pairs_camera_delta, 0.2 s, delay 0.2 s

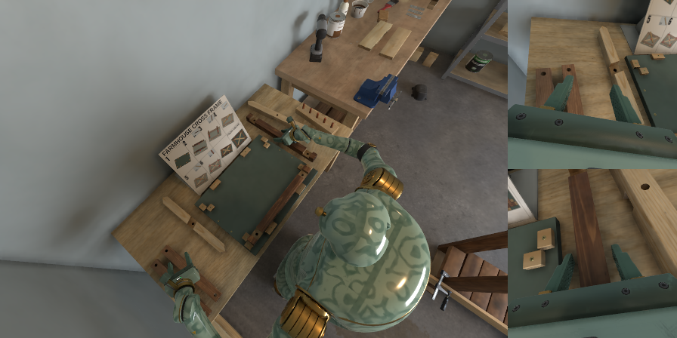R 142 -186 1257, -52 -9 85, 64 -70 31, 60. L -288 353 867, -40 -35 85, 84 -50 19, 60. Base. Camera 1912, -5 -45 -89

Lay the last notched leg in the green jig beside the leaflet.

R: position x=+0 y=+0 z=+0 rotation rx=+0.0 ry=-0.2 rz=-0.5 grip=-40 | L: position x=+0 y=+0 z=+0 | base forward=+0 left=+0 turn_left=+0.0
